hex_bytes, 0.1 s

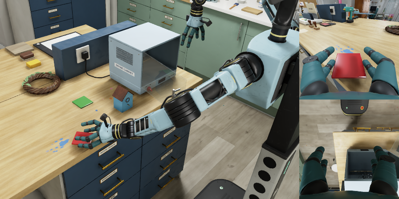R 258 627 1439, 2 100 -1, -67 0 -74, 112, tips 19 -66 131, 19 66 131, -19 66 131, -19 -66 131. L -227 835 919, -97 24 9, 9 0 100, 68, tips 19 42 131, 19 -42 131, -19 -44 131, -19 43 131. Camera 889, 3 57 82, 100 -5 0

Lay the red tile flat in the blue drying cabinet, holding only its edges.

80480077A8008008000008008008008008008008008008008008008008817FE7E280080080062E8008008008008008008008008008007EF7FC
